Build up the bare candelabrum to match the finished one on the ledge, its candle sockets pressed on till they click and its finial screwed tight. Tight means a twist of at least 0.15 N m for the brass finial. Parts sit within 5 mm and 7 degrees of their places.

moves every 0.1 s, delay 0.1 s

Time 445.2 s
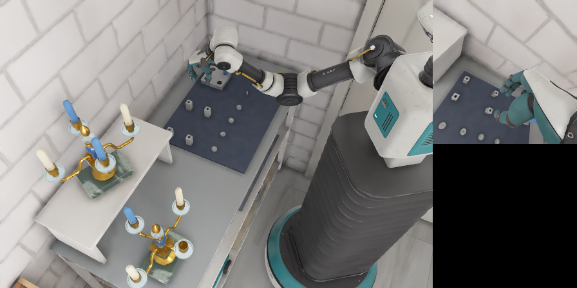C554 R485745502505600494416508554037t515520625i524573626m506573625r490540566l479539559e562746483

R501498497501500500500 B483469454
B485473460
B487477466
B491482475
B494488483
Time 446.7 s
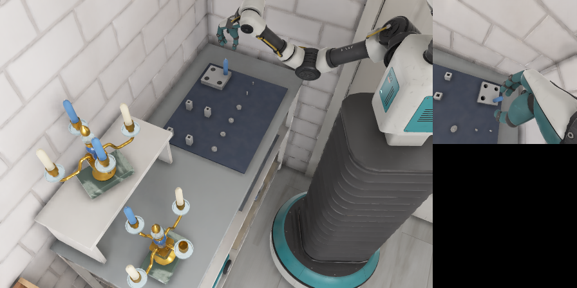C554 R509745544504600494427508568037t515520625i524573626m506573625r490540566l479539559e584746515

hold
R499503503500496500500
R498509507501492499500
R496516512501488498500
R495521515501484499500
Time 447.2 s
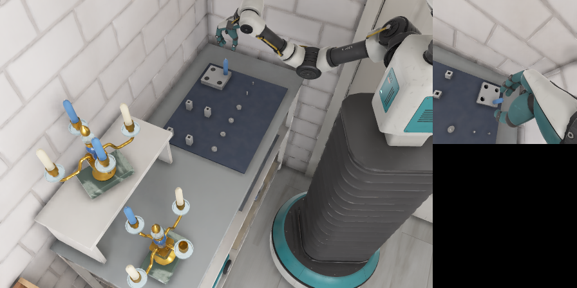C554 R508748546506600495422508562037t515520625i524573626m506573625r490540566l479539559e585746517

R496524517501482499500
R497526519501482500500
R498526521500482501500
R500527523500482502500
R503530526500482504500
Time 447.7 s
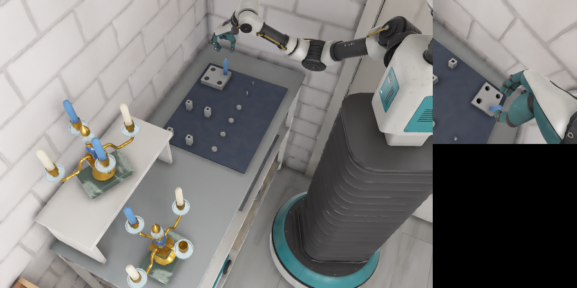C554 R505762557509600498407509534037t515520625i524573626m506573625r490540566l479539559e592745527

R504531528500483506500
R506529527500486506500
R506525523500490505500
R504519513500494504500
R502513504
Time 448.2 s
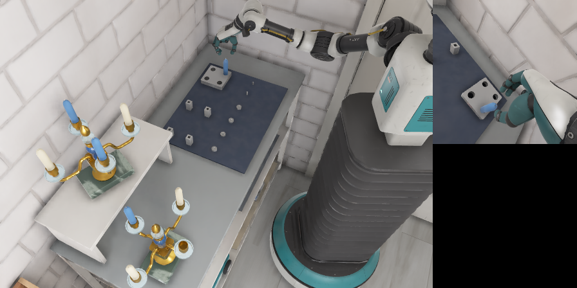C554 R507777570501600499401501510037t515520625i524573626m506573625r490540566l479539559e602743538

R501506499
hold
hold
hold
R502503500501500500500
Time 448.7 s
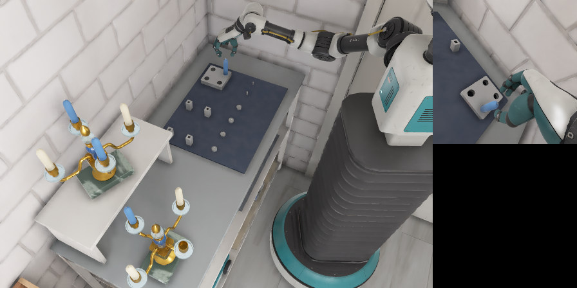C554 R507780571500600499400500509037t515520625i524573626m506573625r490540566l479539559e603744538

R502509501
R501517500
R501522500
R501523499
R501519499
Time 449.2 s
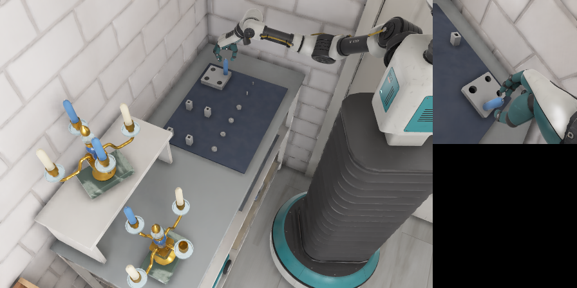C554 R507789572500600500400500509037t515520625i524573626m506573625r490540566l479539559e603745536

R501512499
R501506499
hold
hold
hold
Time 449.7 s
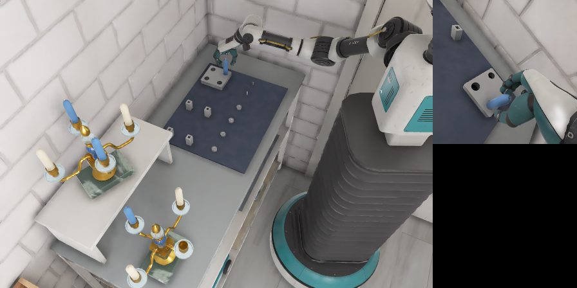C554 R507795572500600500400500509037t515520625i524573626m506573625r490540566l479539559e602747534

hold
Rt500506500i500494500m500495500
hold
Rt500506500i499494500m500495500
Rt500505500i499494500m500495500
Rt500505500i500494500m500495500
Rt500505500i500494500m500495500
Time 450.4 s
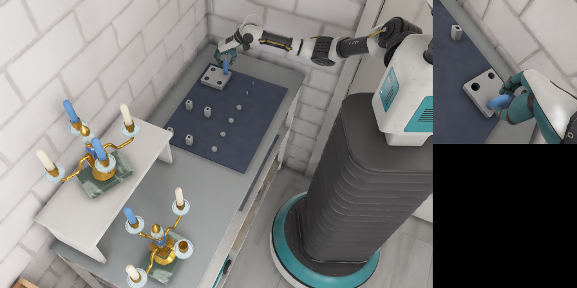C554 R507794572500600500400500509024t515527625i524566626m506567625r490540566l479539559e602747534

Rt500505500i500494500m500495500
Rt500501500i500499500m500495500
Rm500495500
Rt500503499i500496499m500499500
Rt501509498i499494499m500499499r500500499
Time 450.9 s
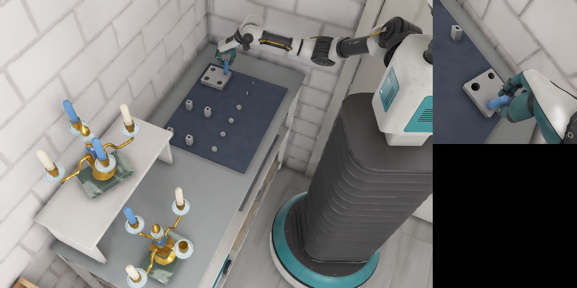C554 R507794572500600500400500509016t515530625i524562626m506560626r490540566l479539559e602747534

Rt501512497i499493498m500498498r500500497l500500497
Rm500497498
R501493499r500500497
R501487499r500500497l501501498
R501476499l501501498
